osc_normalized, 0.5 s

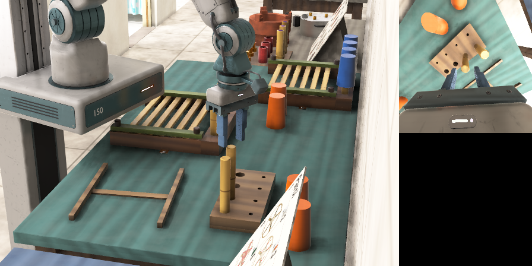R 539 -55 960, 0 1 -100, -28 -96 0, 42. Base. Camera 1192 -1211 1542, -49 77 -40, 84 54 0

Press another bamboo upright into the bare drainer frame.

[-0.002, -0.001, -0.062, 0.000, 0.000, 0.000, 0.24, 0.000, 0.000, 0.000]
